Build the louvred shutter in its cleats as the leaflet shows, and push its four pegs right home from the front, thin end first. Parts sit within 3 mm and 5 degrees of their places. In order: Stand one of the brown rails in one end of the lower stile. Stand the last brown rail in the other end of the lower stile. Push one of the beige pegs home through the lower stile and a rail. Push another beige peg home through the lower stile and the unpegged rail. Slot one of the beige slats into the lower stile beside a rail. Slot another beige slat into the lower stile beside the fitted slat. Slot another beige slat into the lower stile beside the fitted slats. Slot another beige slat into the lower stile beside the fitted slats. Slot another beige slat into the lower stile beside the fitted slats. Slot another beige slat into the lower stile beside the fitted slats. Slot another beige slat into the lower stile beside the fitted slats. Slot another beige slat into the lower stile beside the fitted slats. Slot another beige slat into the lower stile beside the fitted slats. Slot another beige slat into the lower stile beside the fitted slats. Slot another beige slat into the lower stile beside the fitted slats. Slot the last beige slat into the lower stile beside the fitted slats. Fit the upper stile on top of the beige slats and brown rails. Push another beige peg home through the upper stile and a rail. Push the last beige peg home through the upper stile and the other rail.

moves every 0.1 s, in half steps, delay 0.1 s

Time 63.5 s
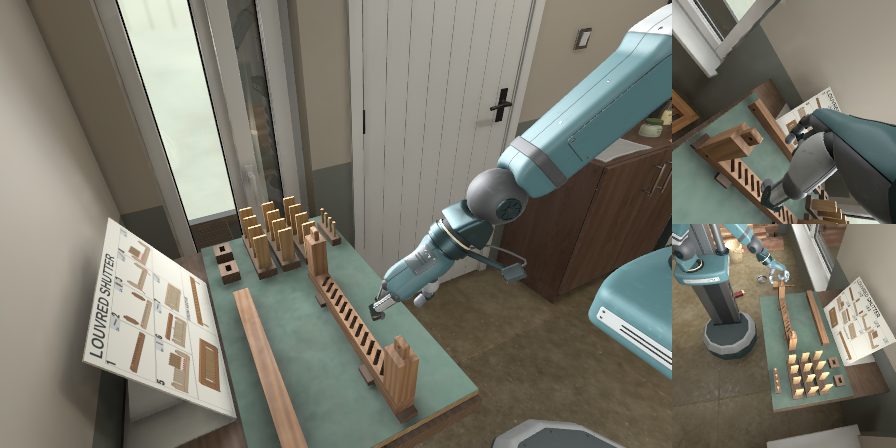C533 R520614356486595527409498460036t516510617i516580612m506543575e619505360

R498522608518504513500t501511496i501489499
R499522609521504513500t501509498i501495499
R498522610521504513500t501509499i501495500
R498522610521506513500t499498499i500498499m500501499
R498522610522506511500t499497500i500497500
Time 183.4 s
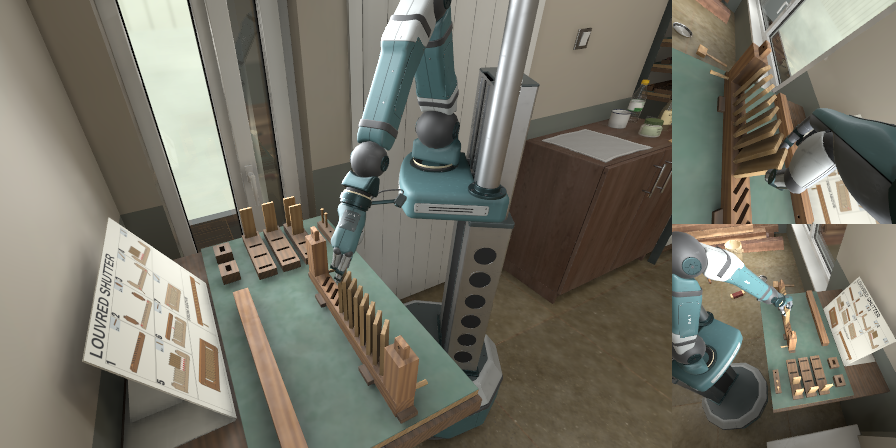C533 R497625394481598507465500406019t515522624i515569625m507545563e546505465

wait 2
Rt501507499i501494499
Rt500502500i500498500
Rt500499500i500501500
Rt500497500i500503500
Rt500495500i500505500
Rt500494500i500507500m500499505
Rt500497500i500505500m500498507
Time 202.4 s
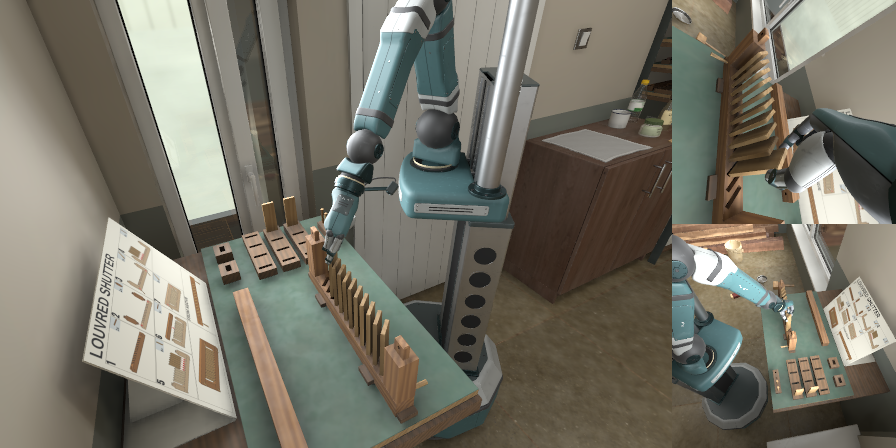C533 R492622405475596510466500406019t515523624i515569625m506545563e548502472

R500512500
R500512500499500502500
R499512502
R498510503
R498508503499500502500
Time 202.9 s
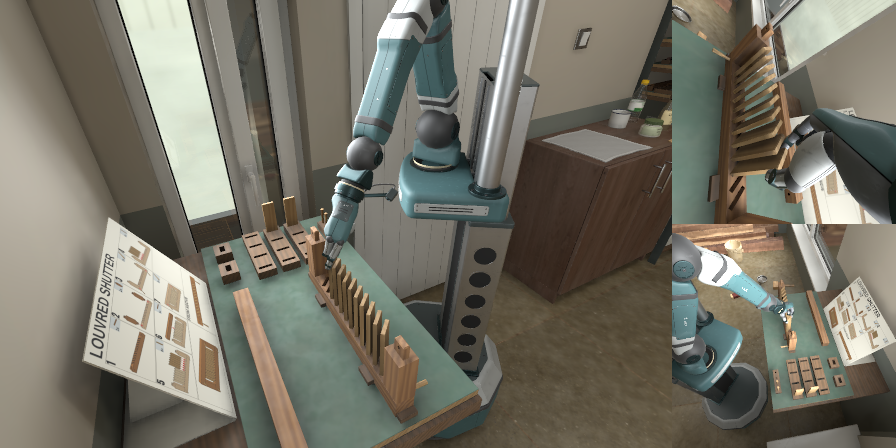C533 R491625405474596509466500406019t515523624i515569625m506545563e546503470

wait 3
Rt501507499i501493499
Rt500502500i500498500
Rt500499500i500501500
Rt500497500i500503500
Rt500495500i500505500
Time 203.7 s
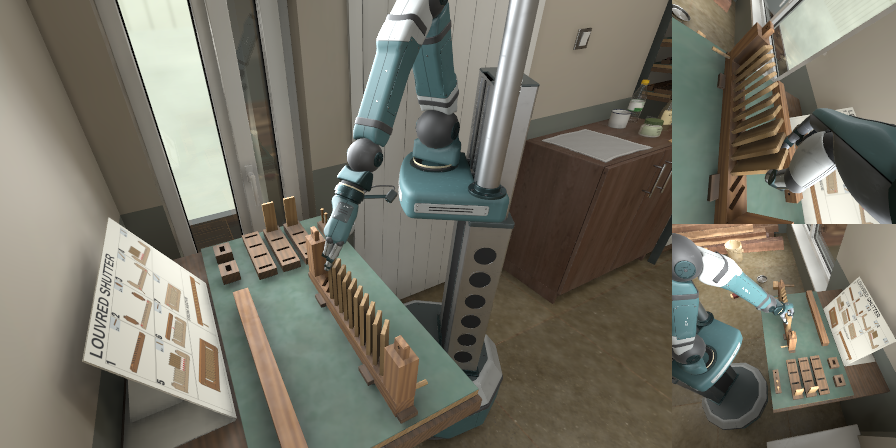C533 R491626405474596509466499406021t514521624i515570626m506545563e545504469

Rt501494500i501507500m500499505
Rt501497500i500505500m500500506
Rm500500506
R500498500m500500506
R500492500m500499505
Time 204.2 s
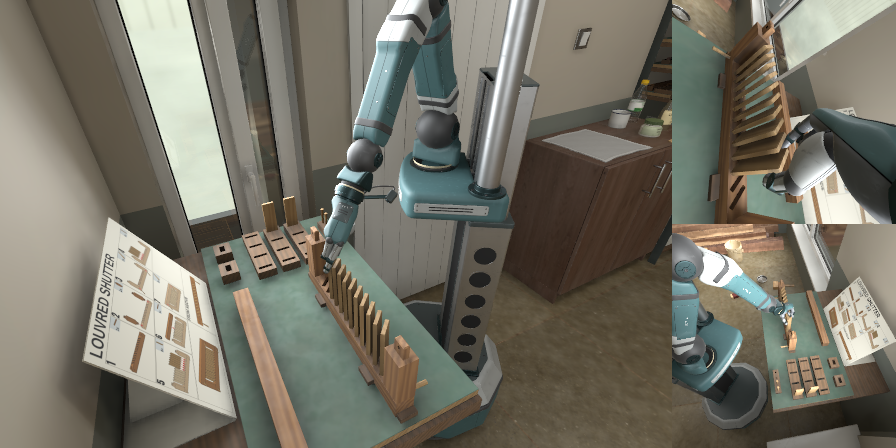C533 R491626405474596509466499406029t515516624i515577626m506544569e545504469

R500484500
R500468500m500500502
R498454503
R490452517500504500500
R478458533500510500500
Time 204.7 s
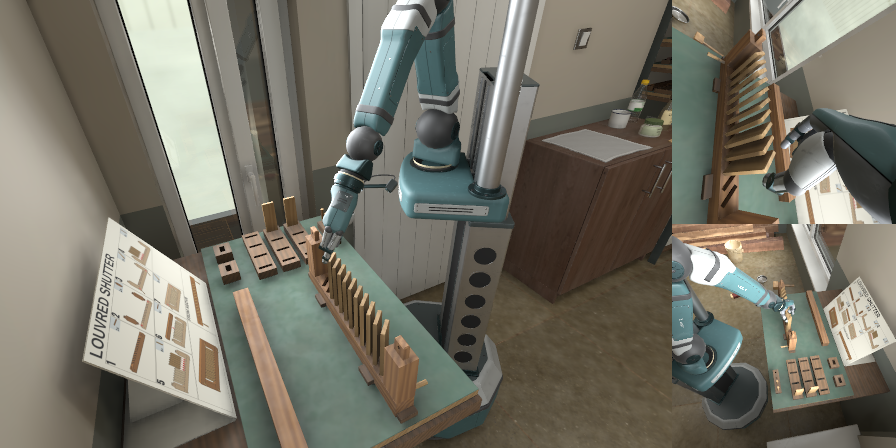C533 R491618406474596509465499406029t515517624i515577626m506543574e549502473

R466476552501514498500
R455492568501520498500
R445498581500524500500
R440500588502526501500
R440500592502526501500
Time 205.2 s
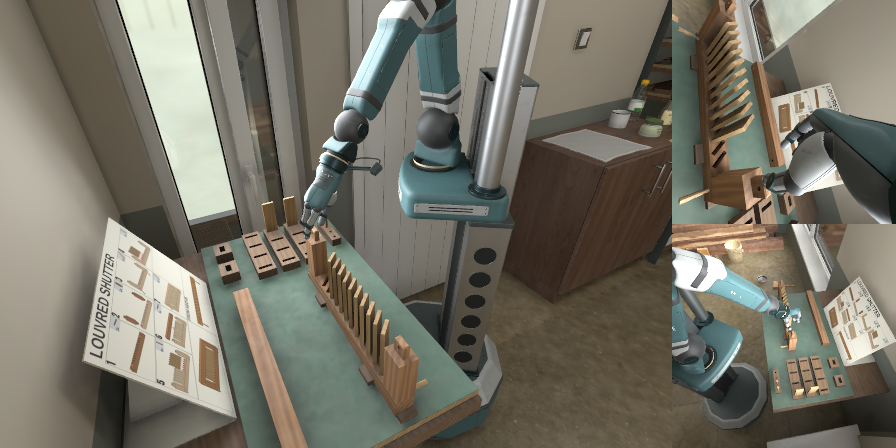C533 R480613422476596513449499414029t515517624i515577626m506543574e552500481

R438500594502526501500
R438500594502528501500
R438500594502528501500
R438502594503526500500
R439502597503526500500
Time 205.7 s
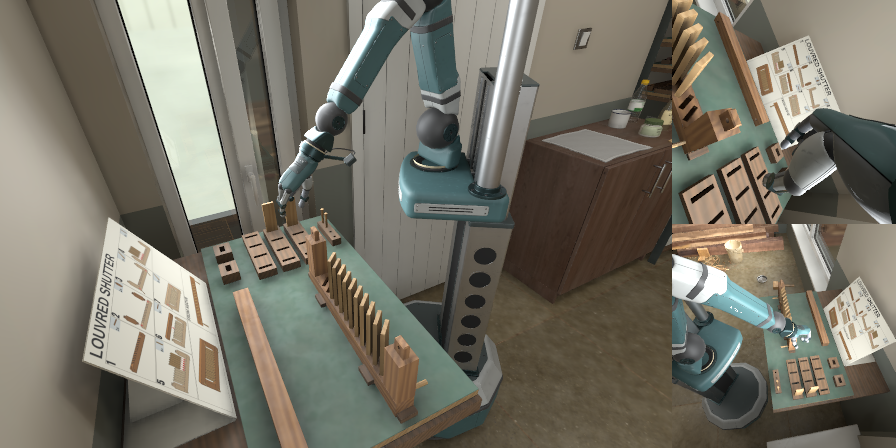C533 R465613446480596519430500429029t515517624i515577626m506543574e550499486

R439500597502526501500
R439500597502526501500
R439500597502524501500
R441502593502524501500
R447514585502520501500
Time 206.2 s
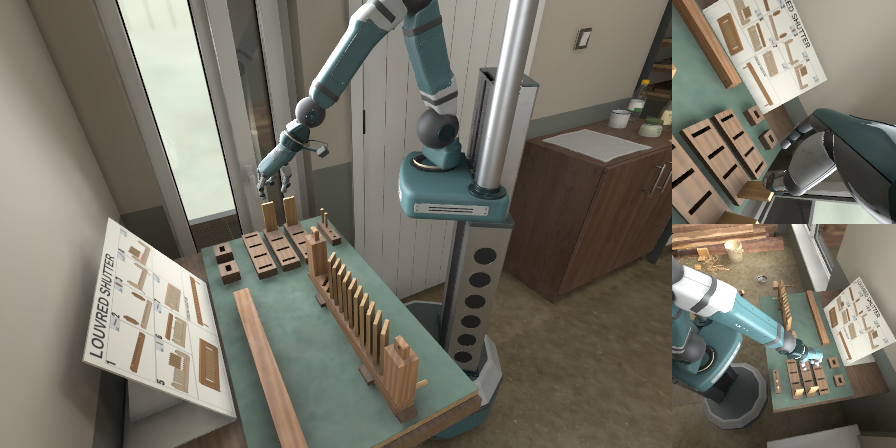C533 R450613470486596523415500447029t515517624i515577626m506543574e543501489

R457528572502516501500
R469548552502512501500
R482564531
R491564516500504500500
R497554508500502500500
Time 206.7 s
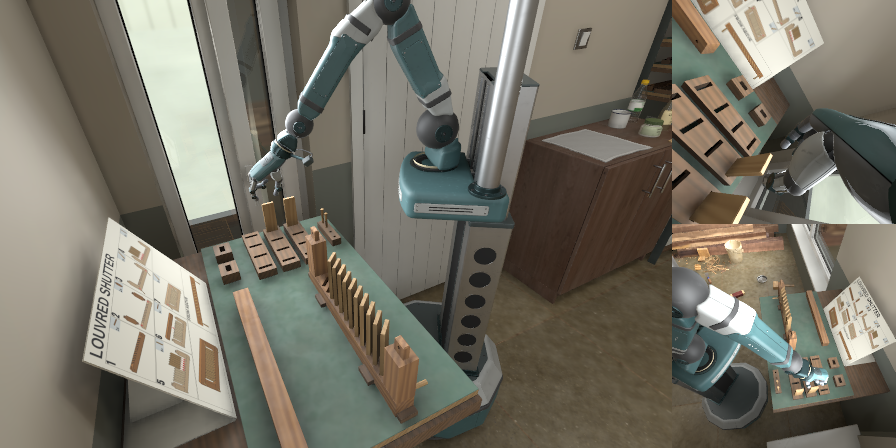C533 R441625483489596525410501457029t515517624i515577626m506543574e530505491

R500538503
R502522501
R500510500
hold
hold
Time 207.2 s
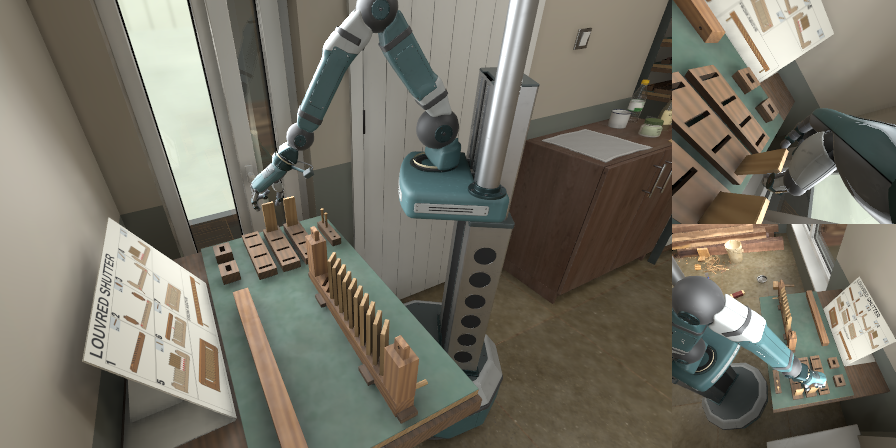C533 R441632484489596525409501458029t515517624i515577626m506543574e523509490

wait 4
Rt500512500i500488500
Rt500504500i500495499
Rt500503500i500495500
Rt500501499i500496499
Rt501506499i501492499m500500499
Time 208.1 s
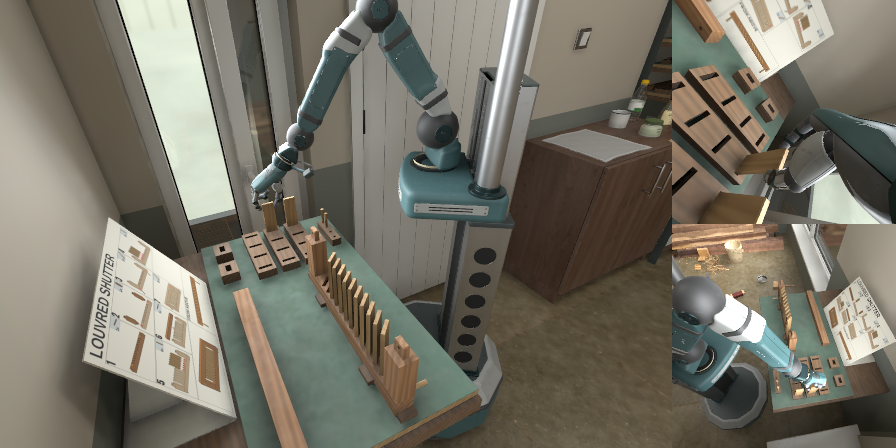C533 R441632484489596525409501458021t515521624i515571626m506543574e523509490

Rt501510498i502488497m500500497
R500496500
R500488500i501490498m500500497
R500472500i501491498m500500497
R502456501m500500497
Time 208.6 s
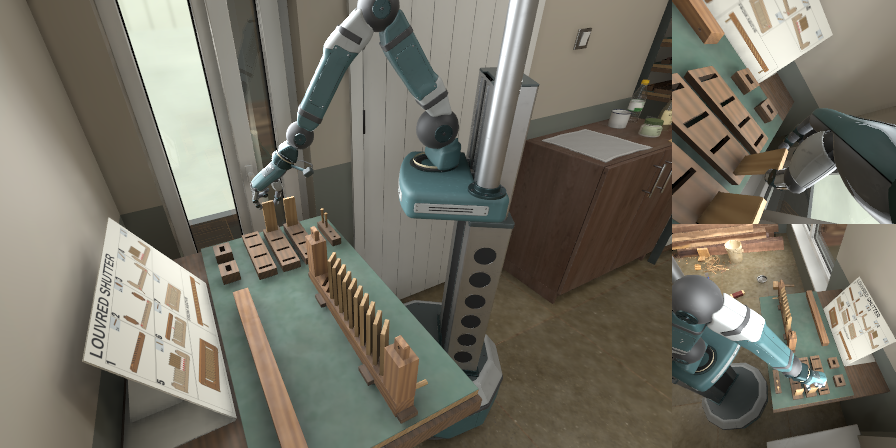C533 R441631484489596525409501458019t515522624i515568625m506544571e524509490

R501444498m500500497
R503438492500498500500
R509446477500494500500m500500497
R519466454500488500500
R528484431500482500500m500500497
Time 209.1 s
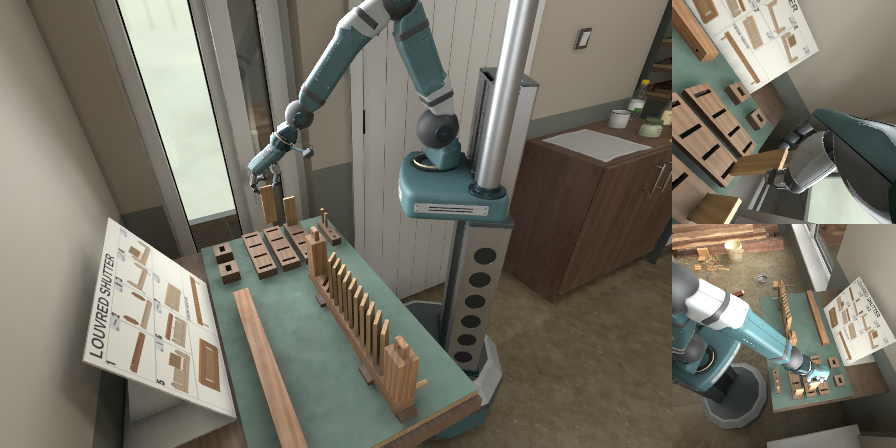C533 R443616480488596525411500455019t515522624i516569625m506544566e535503491

R536496414500478500500
R541500404500476500500
R543500398500474500500m500501499
R544500396500472500500
R544500393500472500500
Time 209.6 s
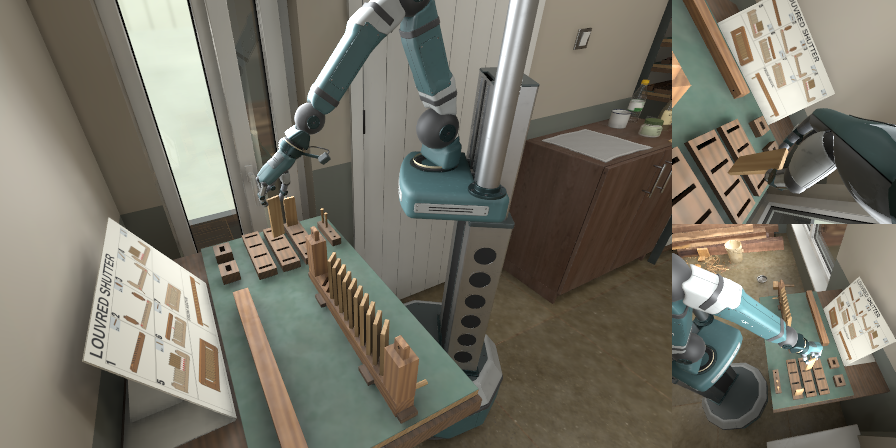C533 R452615457482596523423501437019t515522624i516569625m506544564e541502486

R544500393500472500500
R545502394500472500500
R548502394499474502500
R551500394497474500500
R551500396500474500500
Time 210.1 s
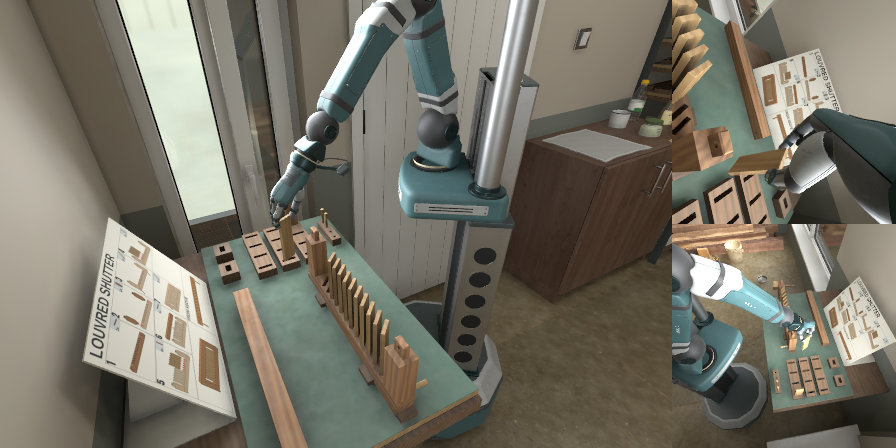C533 R464615430476595518441500419019t515522624i516569625m506545563e543502480

R552500402500474500500
R556500417500478500500
R565500441500480500500
R573500469499484502500
R576500494497488500500
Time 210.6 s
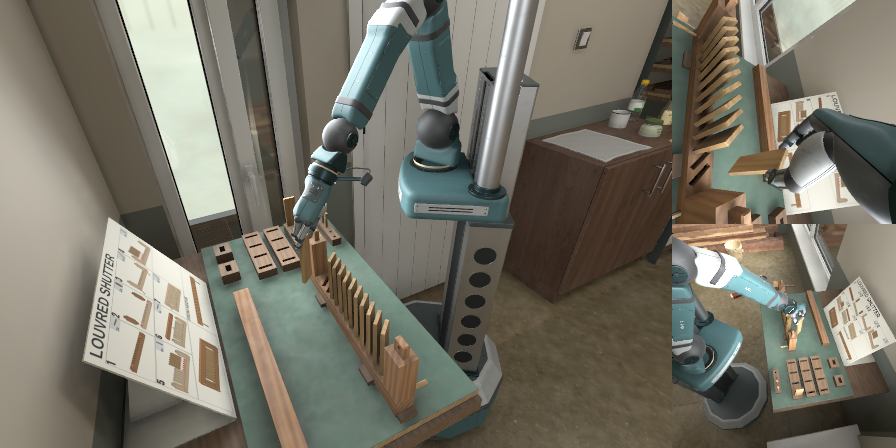C533 R478615410472595513460501408019t515522624i516569625m506545563e545502474

R562506506500490500500
R542520506
R522528501
R510526500500498500500
R503516500500500500500
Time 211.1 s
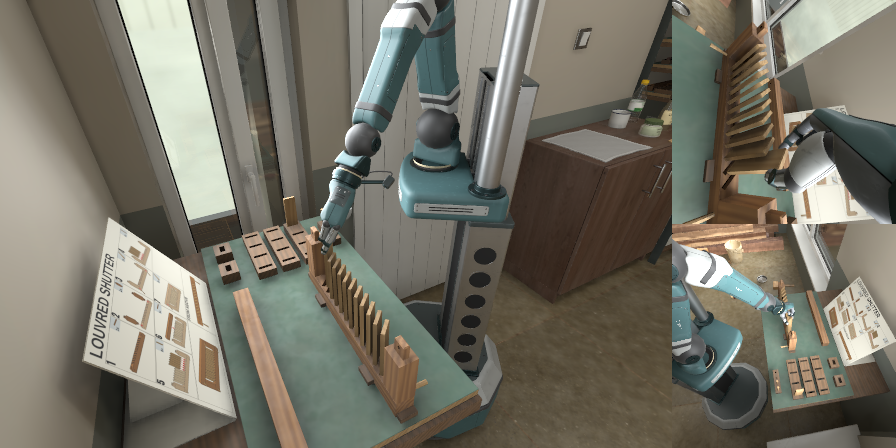C533 R489620411471595511466500406019t515522624i516569625m506545563e550501476

hold
hold
hold
hold
hold
hold
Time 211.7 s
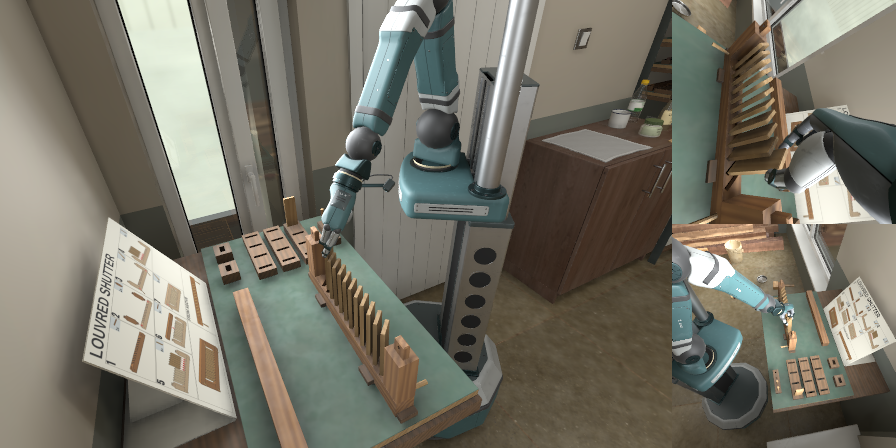C533 R490621410472595511466500406019t515522624i516569625m506545563e549501475

hold
R500504500
R501510498
R500514500
R500512500
R499512502
R499516502
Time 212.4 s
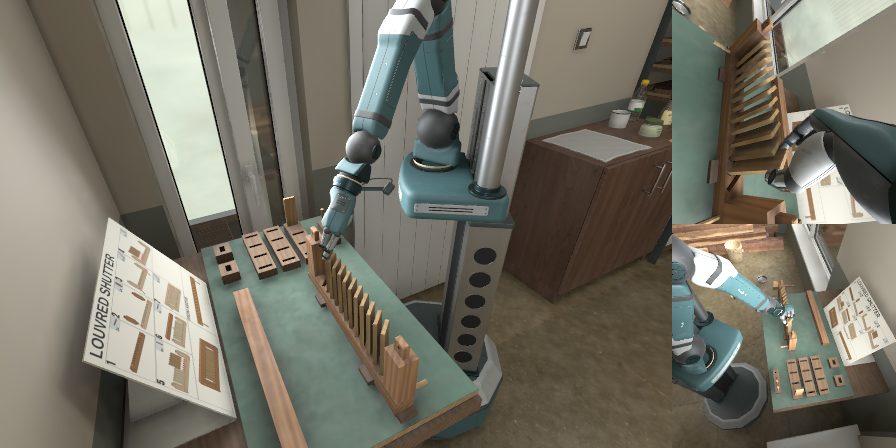C533 R490623410471595511466500406019t515522624i515568625m506545563e547502473

R496514502t502510498m500501499
R498508503
R499504502
hold
hold
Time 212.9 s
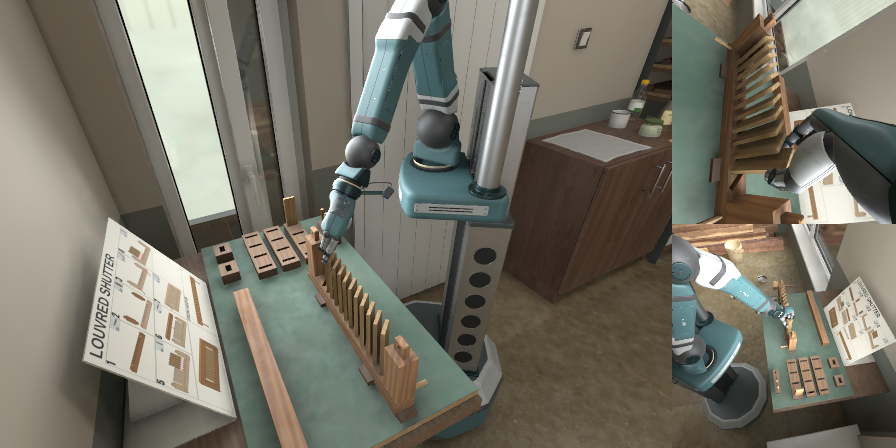C533 R489625411471595511465500406019t515523624i515568625m506546562e546503472

R500494500
R500484500
R500466500
R500450500
R500440500
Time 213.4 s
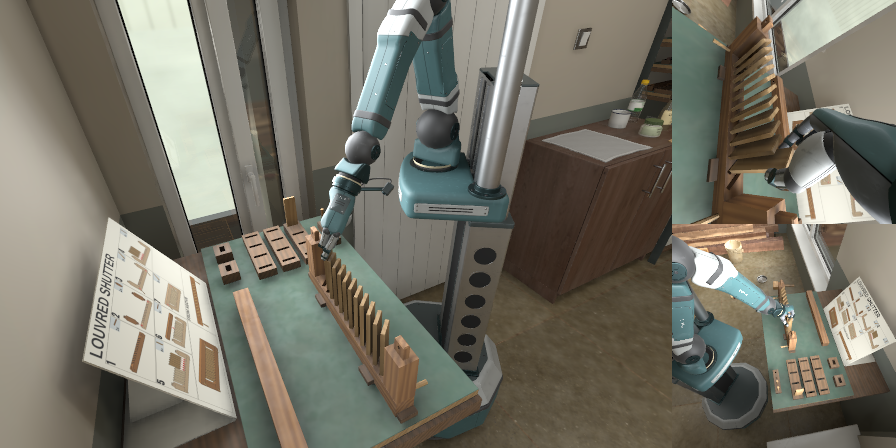C533 R489622411471595511465501406019t516523624i516568625m506546562e548502474

R500436500
R500434500
R500434500
R499440502
R499446502
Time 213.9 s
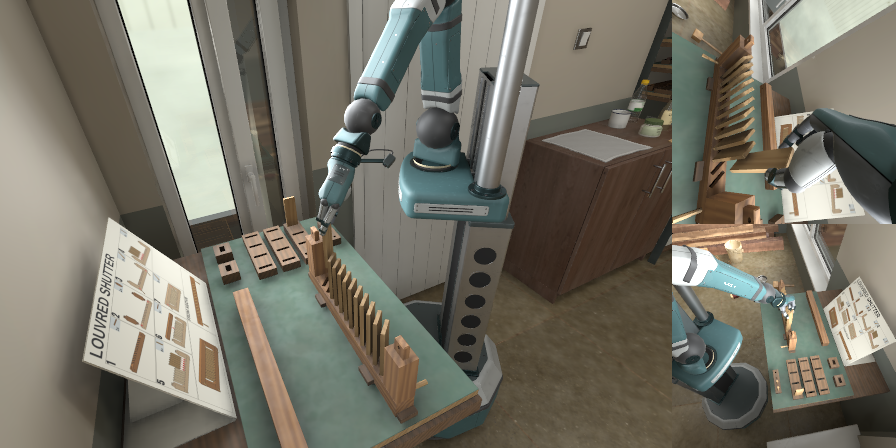C533 R489605411471595511465500406018t516523624i516568625m506546562e557498484

R500460500
R498476499
hold
R499498502
hold
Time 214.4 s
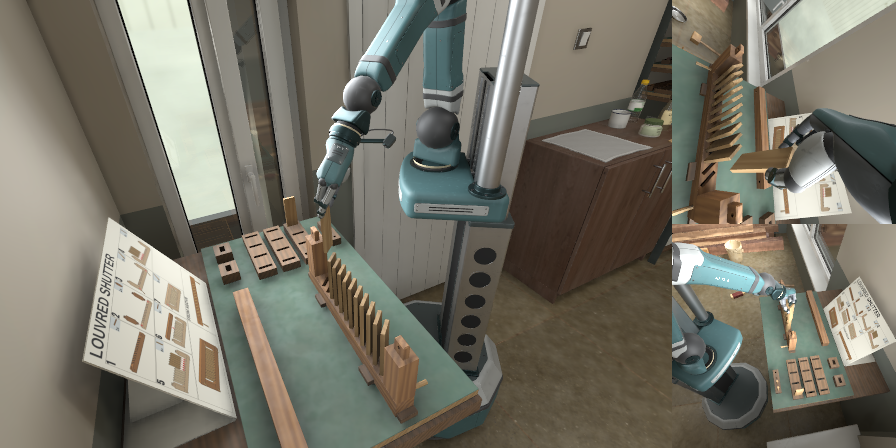C533 R489596411471595511465500406018t516524624i516567625m506546562e561498488

hold
hold
hold
hold
R500506500502498501500
R497516500
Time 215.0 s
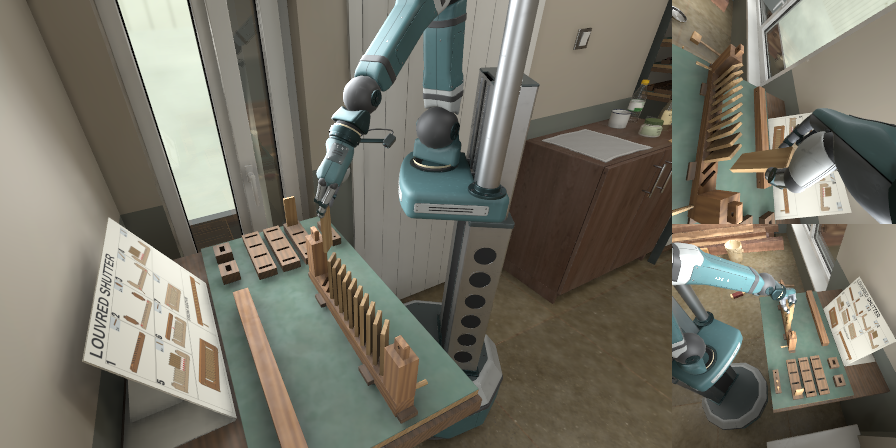C533 R489596411471595511466501406017t516524624i516567625m506546562e561498489

R497532500
R499548502499500502500
R499562502
R499570502
R500570500
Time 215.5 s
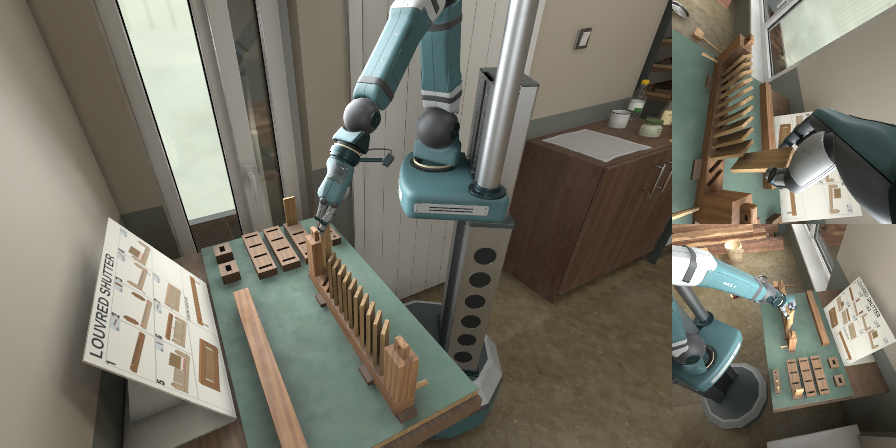C533 R489608411470595511466500406017t516524624i516567625m506546562e557499483

R500562500
R502550501
R502538501
R500526500
R500518500
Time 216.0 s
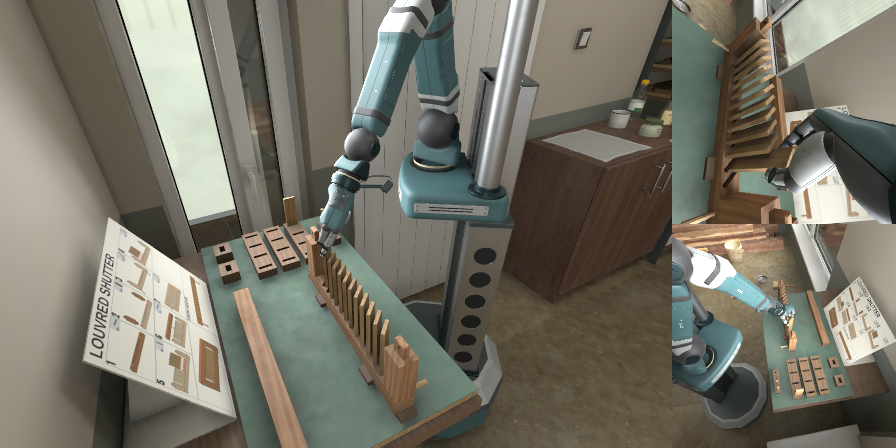C533 R488622411470595511466500406017t516524624i516567625m506546562e548502474

R500508500
hold
R502500501
hold
hold
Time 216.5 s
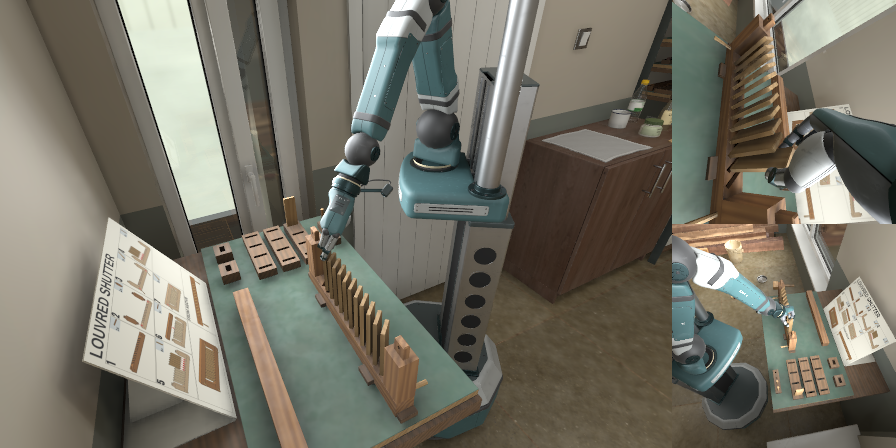C533 R489624411470595511466500406017t516524624i516567625m506546562e547502473

hold
R500500500
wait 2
R500504500
R500508503
R500510503
R500510500
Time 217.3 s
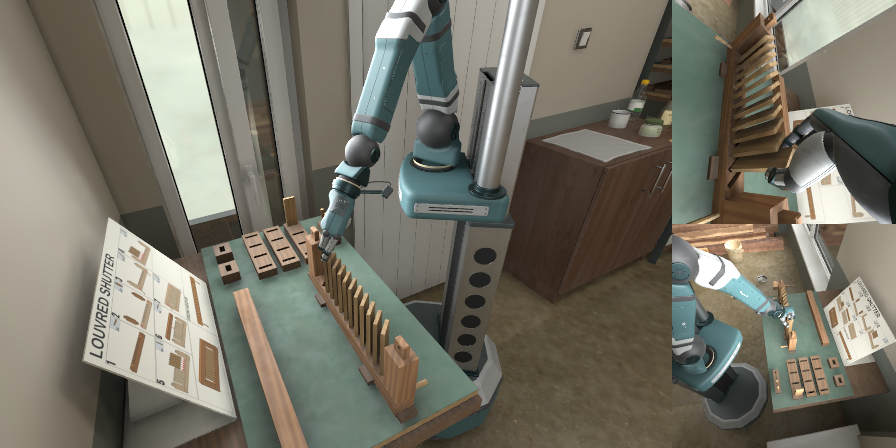C533 R489625411470595511466500406017t516524624i516567625m506546562e546503472

R500508500
R500506500
hold
hold
hold
R500504500
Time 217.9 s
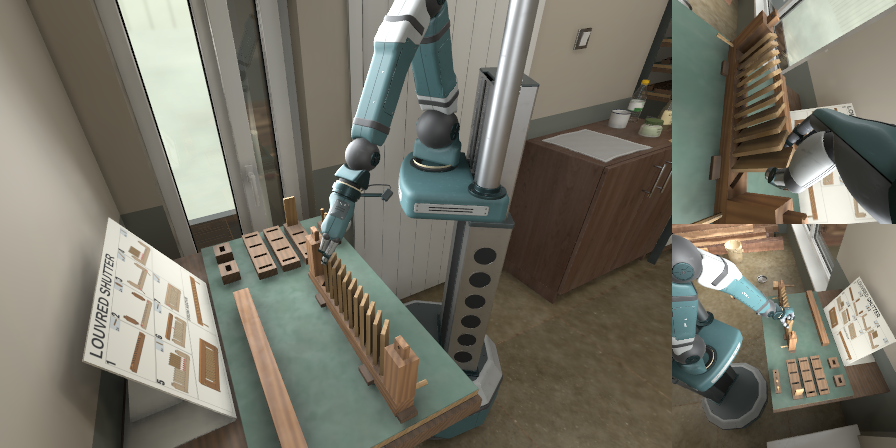C533 R489627411470595511466500406017t516524624i516567625m506546562e545503471

R501506498502498501500
R501508498
R501506498
R500504500
R500502500501500498500
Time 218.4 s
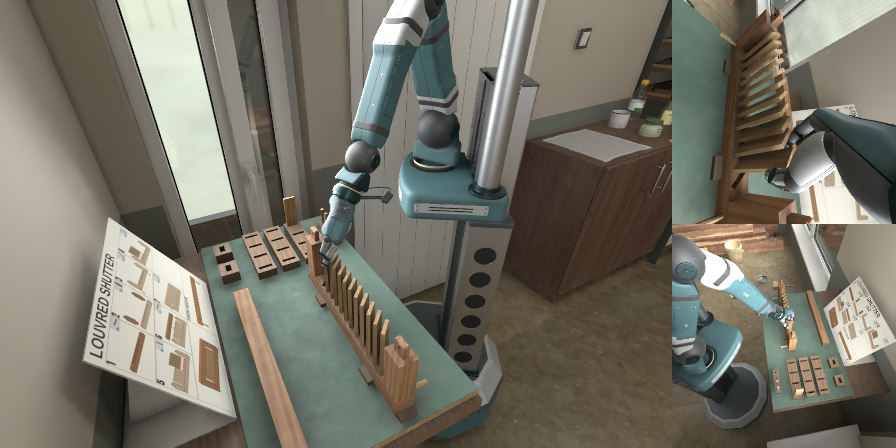C533 R489628411470595511467501406018t516524624i516567625m506546562e544504470

hold
R500502500500500500500
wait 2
Rt500506499i500493499
Rt500502500i500497500
Rt500499500i500501500
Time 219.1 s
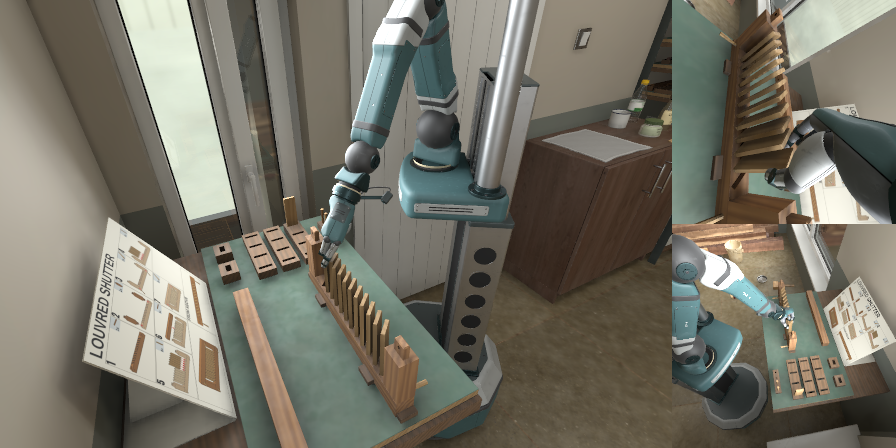C533 R489628411470595512467501406020t516523624i515569625m506546562e544504470

Rt501497500i501502500
Rt501495500i501504500
Rt500495500i500506500m500499505
Rt499497500m500499506
Rm500500506
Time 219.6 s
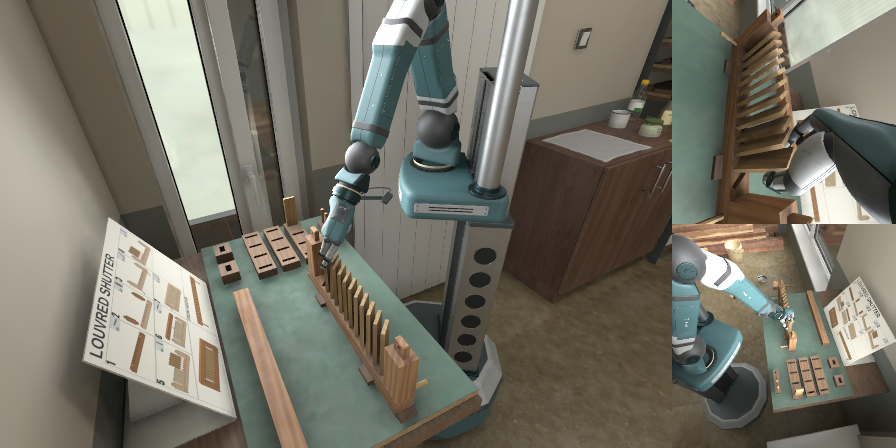C533 R489629411470595512467501406027t516517624i515575626m506545565e544504469

R500498500m500500506
R500492500m500499505
R500484500m500499504
R500468500
R500454503m500500501
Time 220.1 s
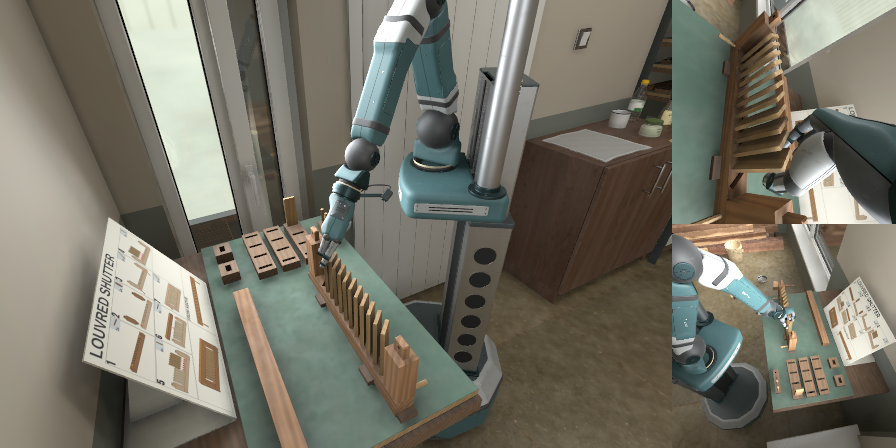C533 R489626411470595512467501406028t515517624i515577625m506544573e545504471

R498446509500502500500m500500501
R491446518500504500500
R482460539500510500500
R475480558500516500500
R468492578500520500500
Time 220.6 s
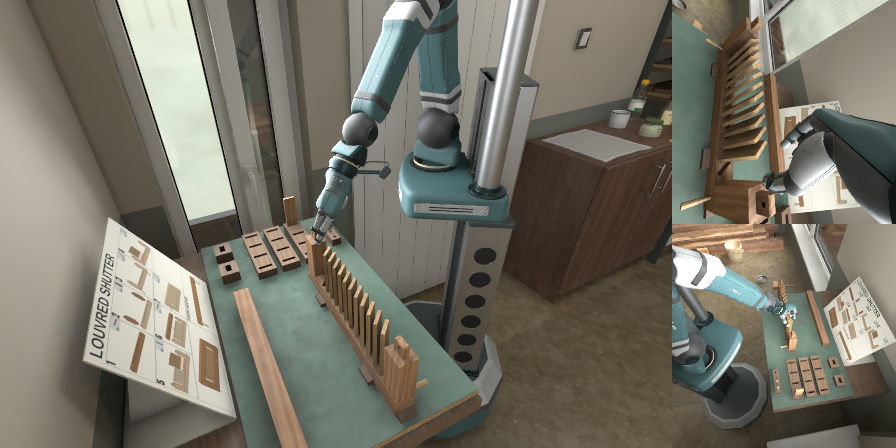C533 R486614417471595513462501408028t515517624i515577625m506544574e553500480

R461498590500524500500
R459500596500528500500
R458500598500528500500
R457500600502528501500
R455500601502528501500
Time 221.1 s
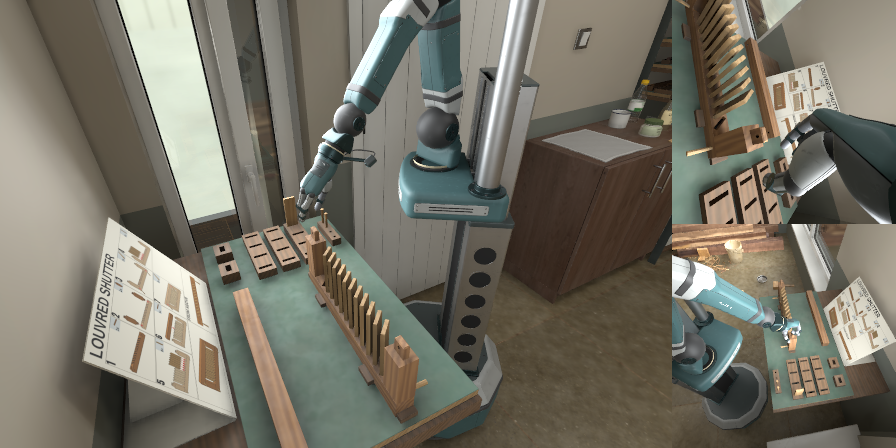C533 R477613441475595519441500419028t515517624i515577625m506544574e556498487

R455500601502530501500
R457500602502530501500
R456500604502530501500
R456500604502530501500
R457500602502528501500
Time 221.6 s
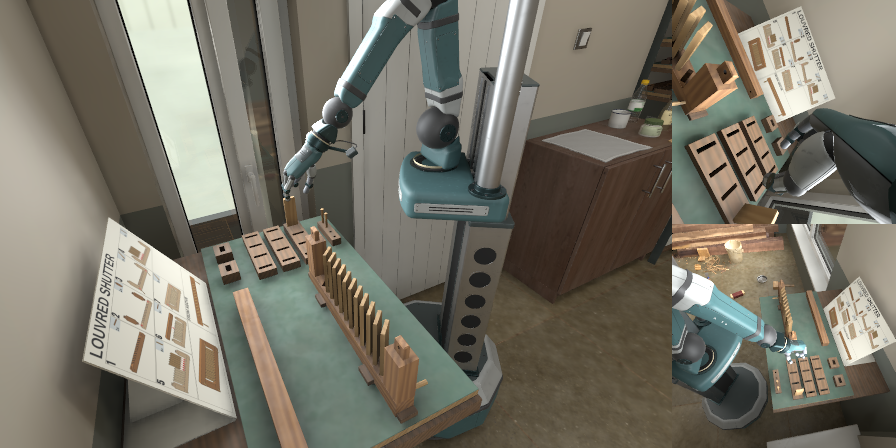C533 R467613466481595524422500438028t515517624i515577625m506544574e555498491

R458502601502526501500
R464514590502524501500
R470530577502520501500
R480550555502514501500
R488564533
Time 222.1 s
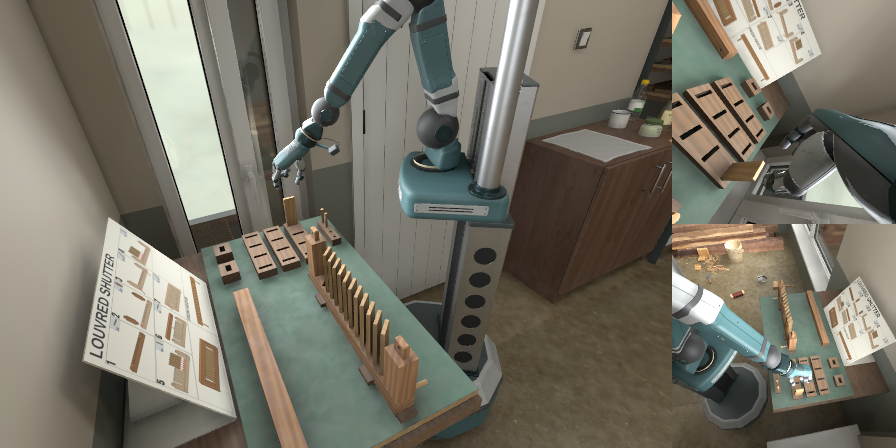C533 R458618488486595528410500456028t515517624i515577625m506544574e548499493

R494562518
R498552509500502500500
R500538503
R502522501
R500510500
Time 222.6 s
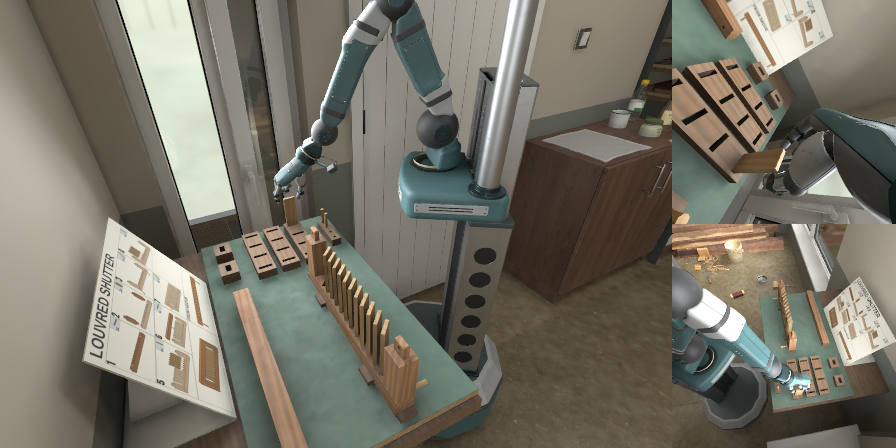C533 R457632491487595529409500458028t515517624i515577625m506544574e533504493

hold
hold
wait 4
Rt500512500i500489500
Rt500503500i500496500
Rt500503500i500496500
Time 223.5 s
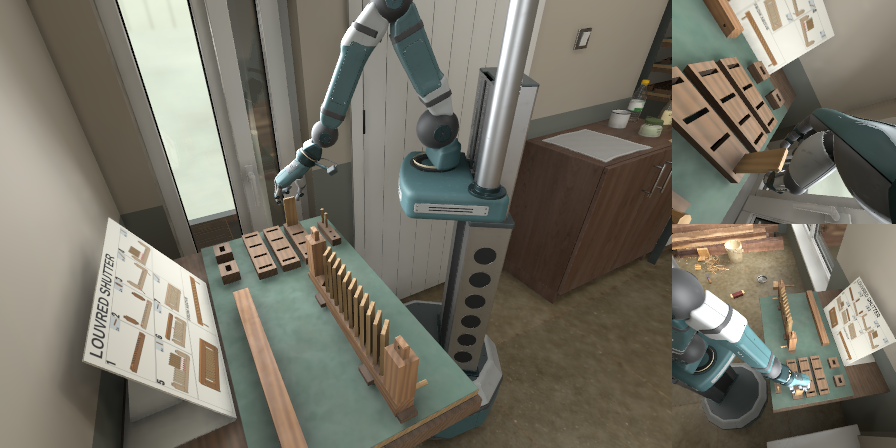C533 R457632491487595529409500458021t515522624i515572626m506544574e532505493

Ri500497499
Rt501505500i501492499m500500498
Rt501509499i501489498m500500497
R500496500i501491498m500500497
R500488500t501510498i501491498m500500497
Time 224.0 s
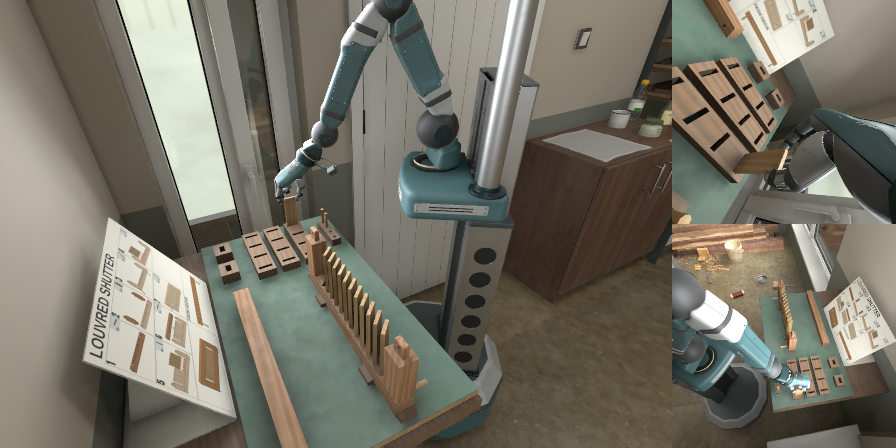C533 R457632491487595529409500458019t515522624i515569625m507544572e532505493

R500474500m500500497
R502458501t500510498m500500497
R501446498m500500497
R500438493500498500500
R502446477500492500500m500500497
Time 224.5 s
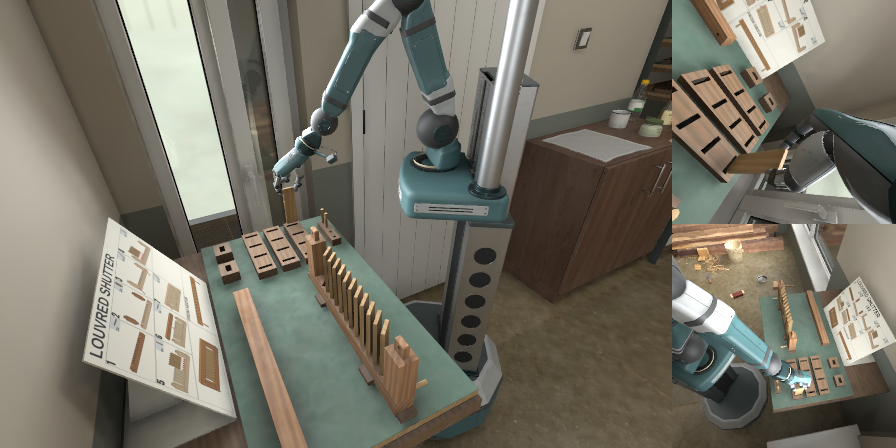C533 R457622491486595529409500458019t515522624i515569625m507544567e540501493

R505464456500488500500
R505484432500482500500m500500497
R508494412500476500500
R510500398500472500500
R512500392500472500500m500501499
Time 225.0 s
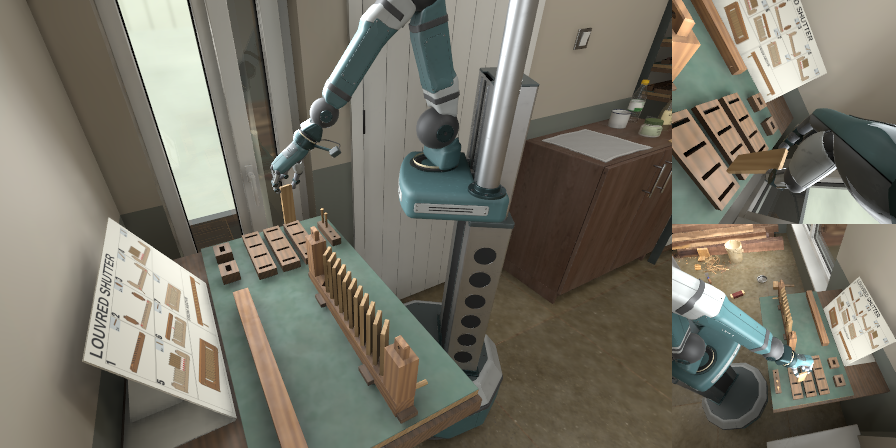C533 R458615474482595527417500444019t515522624i515569625m507544564e548499491

R512502389500472500500
R513502388500472500500
R514500386500472500500
R516500387499474502500
R522502389499474502500
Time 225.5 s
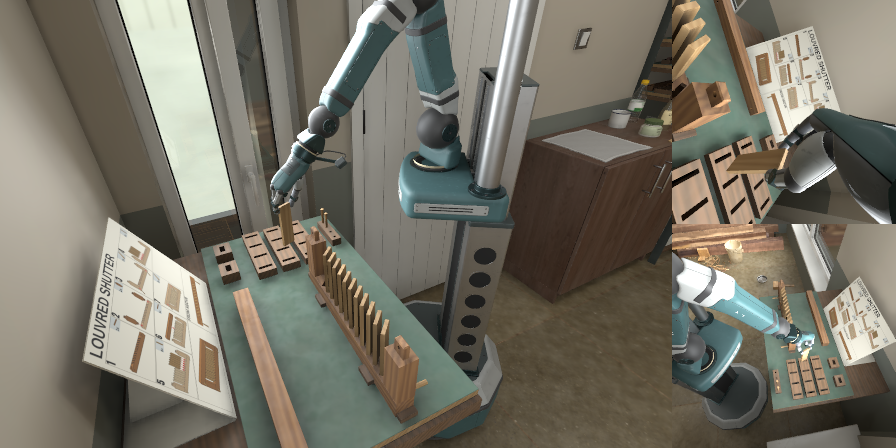C533 R460615446475594523435501424019t515522624i515569625m507545563e545500485

R532502389499474502500
R540500395499474502500
R547500403500476500500
R554500420500478500500
R565500446500482500500
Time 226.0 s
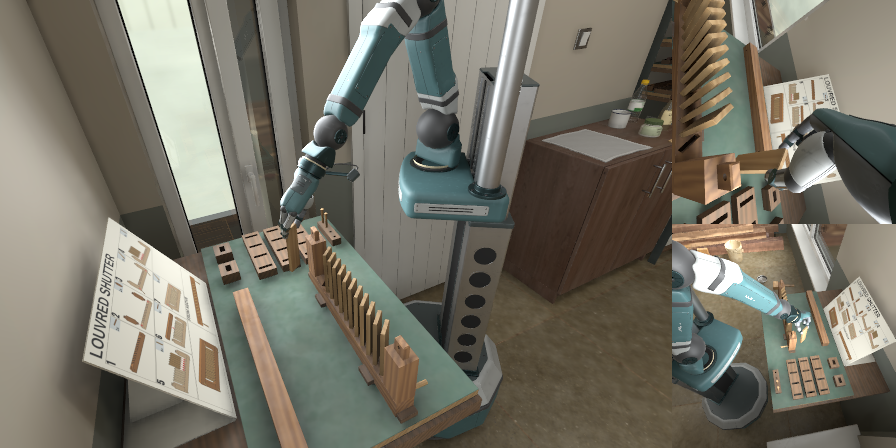C533 R469615420470594516454501411019t515522624i515569625m507545563e544502477

R572500473499484502500
R572500496499488502500
R562508506498492499500
R541520505498494499500
R520528503
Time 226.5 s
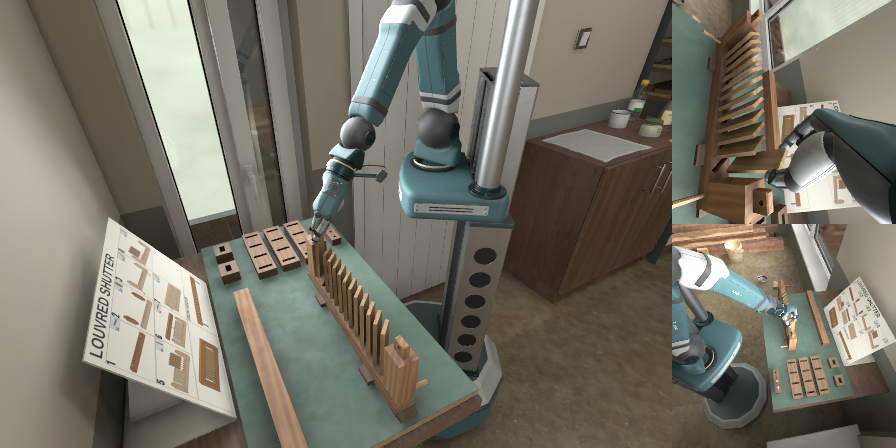C533 R485616416467594512465500406019t515522624i515569625m507545563e551500479

R507524500
R503514500
hold
R500502500
hold
